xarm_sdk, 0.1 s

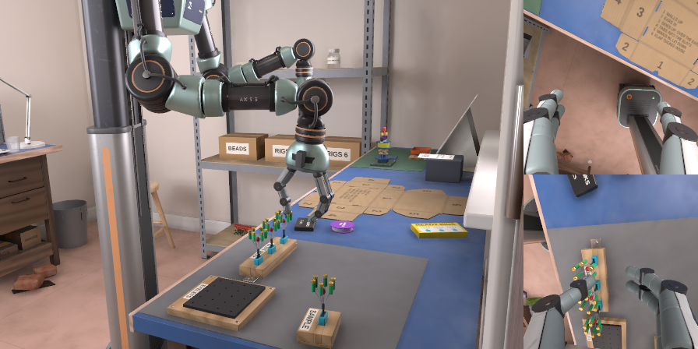R 396 -364 98, -12 5 -99, 91 -39 -13, 42, tips 0 -30 146, 12 29 147, -12 29 147. L 420 313 209, 0 0 -100, 0 -100 0, 126, tips 0 75 145, 12 -74 147, -12 -74 147. Base. Camera 383 -1301 389, -7 97 -22, 100 6 -3
right.set_servo_cartesian([395.5, -363.7, 98.5, -172.6, 0.0, 67.0])
right.set_gripper_position(283)
right.move_thumb(0.0, -30.3, 145.8)
right.move_index(11.5, 28.6, 146.8)
right.move_middle(-11.5, 29.1, 147.0)
left.set_servo_cartesian([419.8, 313.1, 209.0, 180.0, 0.1, 0.0])
left.set_gripper_position(850)
left.move_thumb(0.0, 75.1, 145.4)
left.move_index(11.5, -74.1, 146.5)
left.move_middle(-11.5, -74.1, 146.5)
base.move(0.0, 0.0, 0.0)

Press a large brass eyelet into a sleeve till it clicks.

right.set_servo_cartesian([395.3, -363.0, 86.8, -172.7, -0.1, 67.0])
right.set_gripper_position(284)
right.move_thumb(0.0, -29.7, 145.9)
right.move_index(11.5, 28.5, 146.7)
right.move_middle(-11.5, 28.8, 147.0)
left.set_servo_cartesian([419.8, 312.8, 208.7, 180.0, 0.1, 0.0])
base.move(0.0, 0.1, 0.0)
